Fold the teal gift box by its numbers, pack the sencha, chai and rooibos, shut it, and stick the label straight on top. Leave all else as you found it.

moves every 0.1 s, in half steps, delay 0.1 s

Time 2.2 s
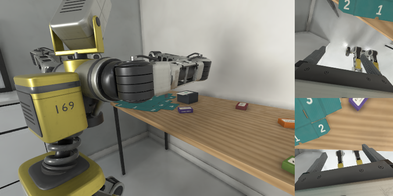C515 R512547447500600500579500438110e548506386 L421540483500600500579500439110e355483454

hold
R500496500 L500496500
R500484500e500484500 L500484500e500484500
R500470500e500468500 L500470500e500468500
R500458500e500458500 L500458500e500458500
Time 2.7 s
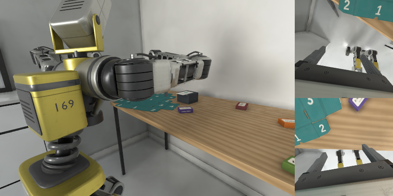C515 R512544447500600500579500438110e548505386 L421538483500600500579500439110e355481454

R500450500e498454501 L500450500e500454500
R500446500e498452501 L500446500e502452499
R500454500e500456500 L500454500e500456500
R500458500e500458500 L500460500e500458500
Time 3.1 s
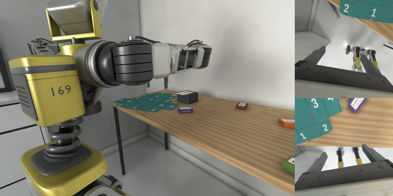C515 R512533447500600500579500439110e547495386 L421527483500600500579500439110e355471453

R500460500e500458500 L500460500e500458500
R500460500e500458500 L500458500e500458500
R500458500e500458500 L500458500e500458500
R500460500e500460500 L500460500e500460500
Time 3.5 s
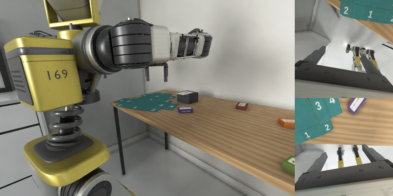C515 R512524447500600500579500439110e547486386 L421517483500600500579500439110e355462453

R500468500e502464499 L500468500e500464500
R500482500e502474499 L500482500e499472503
L500494500
R500500500
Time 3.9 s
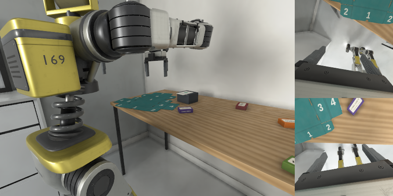C515 R512518447500600500579500438110e548478386 L421512483500600500579500439110e355454454

hold
hold
hold
B500500502
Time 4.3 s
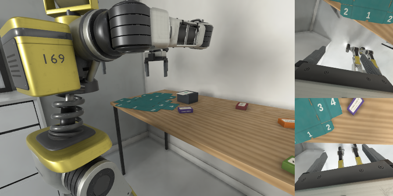C515 R512518447500600500579500438110e548478386 L421512483500600500579500439110e355454454

B502500511
B504500524
L498500501 B507500537
R498500501 B509500549
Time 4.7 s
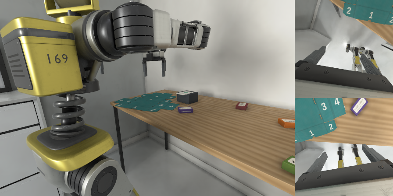C515 R508518451500600500582500442110e547478390 L415512483500600500582500443110e352454451

R498500501 B510501558
R498500501 L497500499 B511501565
B513501571
R498500501 B513501574
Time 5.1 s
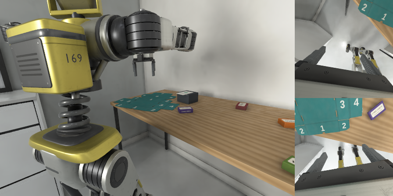C515 R493518466500600500591500459110e543478412 L395512480500600500591500459110e339454438

B513501573
B512501570
L500500500 B511500565
B510500558
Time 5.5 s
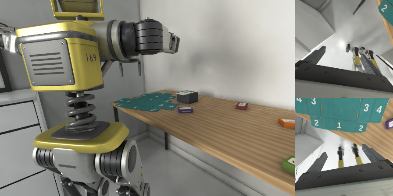C515 R471518480500600500598500480110e531478438 L373512472500600500598500480110e328455418

B509500549
B507501538
R503498501 B504501525
L503500501 B502500512
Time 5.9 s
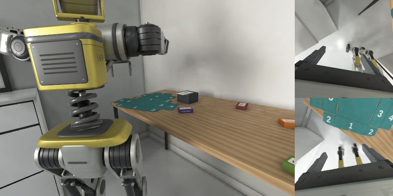C515 R456518486500600500600500494110e520478455 L360512464500600500600500494110e322455404

R504500498 B505500504
B516500503
B531500507
R498502505 B544500511
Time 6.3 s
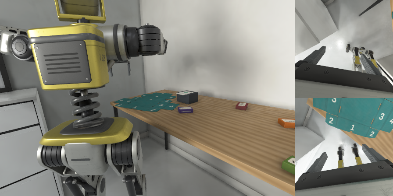C515 R454518490500600500600500495110e519478460 L359511467500600501600500496110e322454404

B553500514
B558501515
B558501515
B553501513
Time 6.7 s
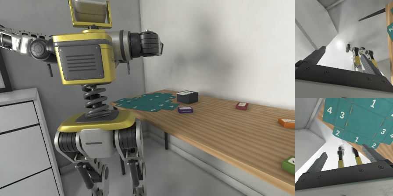C515 R450518515500600500600500500110e516478485 L356512487500600500600500500110e322454421

B545500511
B534500509
B521500506
B507500500
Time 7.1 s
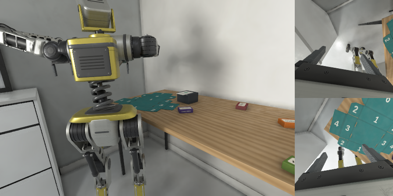C515 R446518534500600500600500503110e513478508 L353512503500600500600500503110e321454437

B500500490
B499500476
L502500504 B501500462
R504502503 B502500450
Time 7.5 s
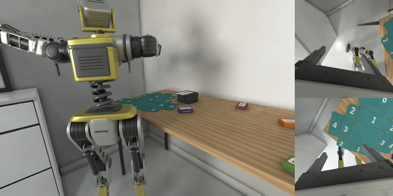C515 R452518534500600500600500498110e516478508 L357512508500600500600500498110e321454443

B503500440
R502500499 L502498499 B504500433
B504500429
B503500429
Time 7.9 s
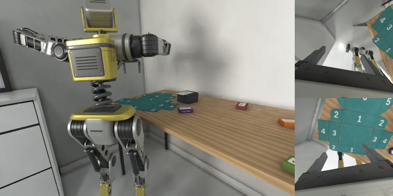C515 R473518532500600500598500479110e530478495 L375512525500600500598500479110e327453466

B503500432
B503500438
B502500447
B501500459
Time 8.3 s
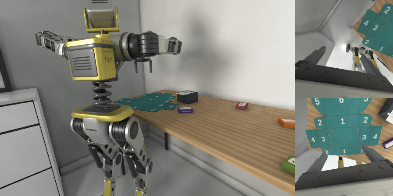C515 R495518526500600500592500460110e544478477 L398512538500600500592500460110e339453492

B501500472
L497500499 B501500486
R496500502
hold
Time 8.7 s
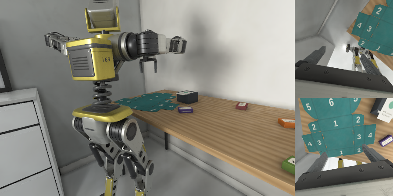C515 R503518522500600500588500453110e548478468 L406512542500600500588500453110e346453502

hold
L500500500
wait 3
R497500499
R492502497497502504500
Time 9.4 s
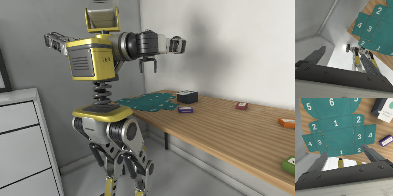C515 R502518523500600500589500453110e548478469 L406512542500600500589500454110e346454501

R484504495497506508500e500500500
R477506491495508512500e504498495
R473504487494510514500e502500499
R466504486491512518500e503500496
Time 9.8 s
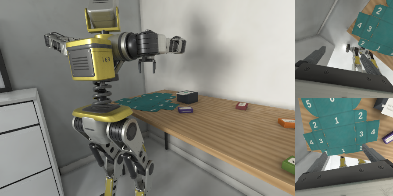C515 R499519521495600498587504450110e548478469 L406512542500600500589500454110e346454501

R457504482490516523500e502500499
R451502480486520525500e504498498 Le499500498
R445500477483522527500e504498498 Le499500498
R440494475480526531500e504498498 Le500502500
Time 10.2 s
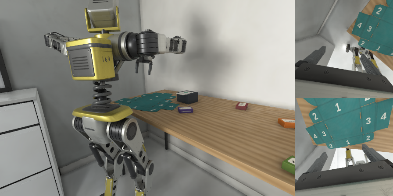C515 R490519518478597491579513440110e548477468 L406512542500600500589500454110e346454501

R437488474476530533500e504498495 Le501502502
R434482473470534534500e504498498 Le501502502
R432476474464536535500e504500495
R433468476458540536500e504498495
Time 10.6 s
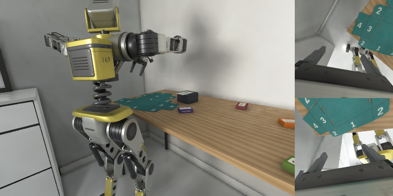C515 R476517512452586482559516421110e549477468 L406512542500600500589500454110e346454502

R434460482453544536500e506502495
R438454489446546535500e503502496
R442448497439548534500e504498495
R448444509432552533500e506500495
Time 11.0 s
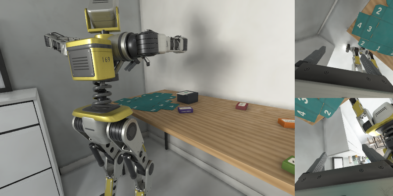C515 R461509508425562476527496404110e550477467 L406512542500600500589500454110e346454501

R457442520425554534500e506500495 Le500496500
R467446531420554533500e506500495
R477450546416554533500e506500495 Le499500498
R484456560411554533500e504500495
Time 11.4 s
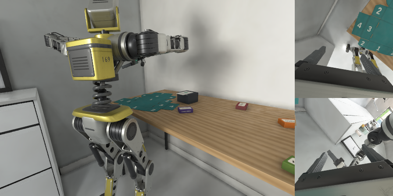C515 R451497512405528486496445416110e551476466 L406512542500600500589500454110e346454501

R493472573407558533500e504504495
R498490582407560533500e502512499
R501512579414558529500e503518501
R504534568426556523500e499520503
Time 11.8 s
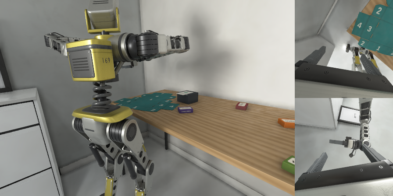C515 R449490528402505519491403476110e552477465 L406512542500600500589500454110e346454501

R506552555431552516500e498526501
R510564540433548510500
R514574527434546507500
R517588511434544503500e496522502
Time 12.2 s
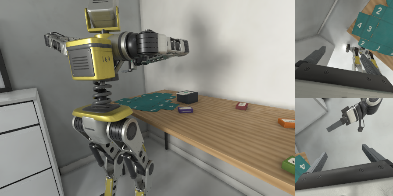C515 R451501540416512552506405532110e551482466 L406512542500600500589500454110e346453501

R520594494435542500500e495522503
R522598477433538497500e497526499
R523598461435536493500
R524596447438532489500
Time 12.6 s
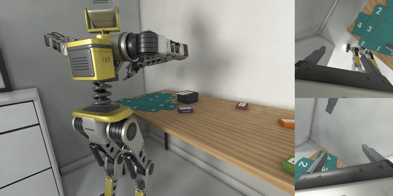C515 R455521540434542563524433570110e551487466 L406512542500600500589500454110e346454501

R525590435439530487500e495514503
R525580426442526485500e496520500
R524572417446522483500e496518500
R525562415450520481500e494516501
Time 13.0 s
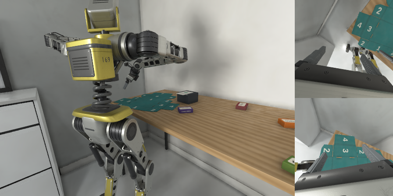C515 R460541525453573549538467586110e550492466 L406512542500600500589500454110e346454501

R527552414454516481500e494514501
R526542416458512479500e496510502
R528534420462510479500e494514501
R525524424465508480500e496514500
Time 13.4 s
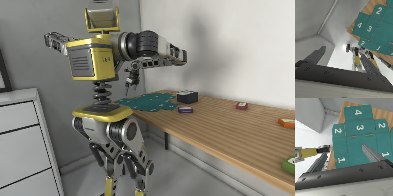C515 R466553506470592524547492588110e549495466 L406512542500600500589500454110e346454501

R525516431470508482500e496510500
R522510439474506484500e496508500
R522508448476504485500e496508500
R520506456481502485500e496506502
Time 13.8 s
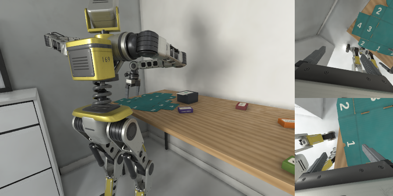C515 R471557491483599503552506585110e548498466 L406512542500600500589500454110e346454501

R514502466486500490500e496504502
R511500474489500492500e497506499
R509500482493500495500
R504500491
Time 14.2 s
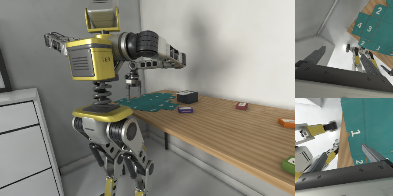C515 R475557483492599491553512584110e548499466 L406512542500600500589500454110e346454501

R501500497499500498500
hold
hold
hold
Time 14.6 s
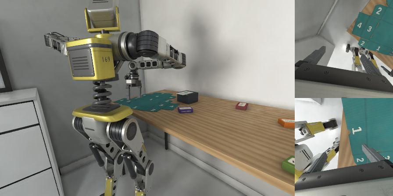C515 R475557481493599490553512584110e548499466 L406512542500600500589500454110e346454501

hold
L497504504501500497500
L495510507499500494500
L492516511499502489500e488526495
L490522516500504487500e482536491
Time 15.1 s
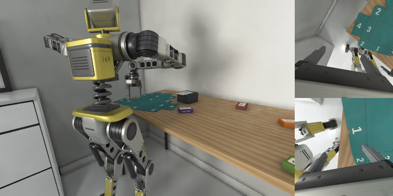C515 R475557481493599490553512584110e548499466 L405513543503600500588497453110e345456501

L492530520498504483500e481548494
L497540520499506480500e482560496
L504550521500510478500e486570498
L514558522499514476500e490578503
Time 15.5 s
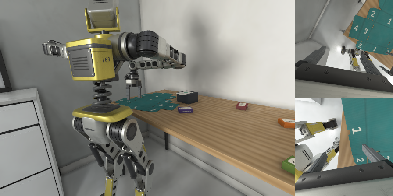C515 R475557481493599490553512584110e548499466 L404521547517598498585484450110e341466500

L529564521500520475500e499588512
L545570517500524475500e510590515
L564572514500528475500e527592526
L581570512502534474500e540586533
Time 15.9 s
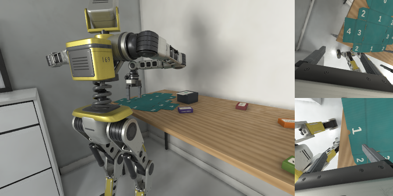C515 R475557481493599490553512584110e548499466 L412536551536593493571468437110e341485502

L598566505503540476500e553578540
L612560498507544478500e567572546
L624552492511548483500e578560550
L630542486515552485500e587542554
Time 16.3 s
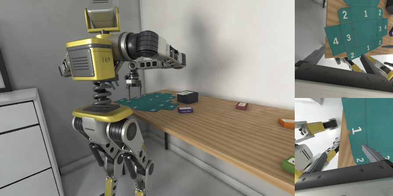C515 R475557481493599490553512584110e548499466 L434550552548586482541461418110e353503511

L632530481517556489500e593528553
L627522479520556492500e599514552
L619516476522554495500e597500547
L605510477523552497500e593490540
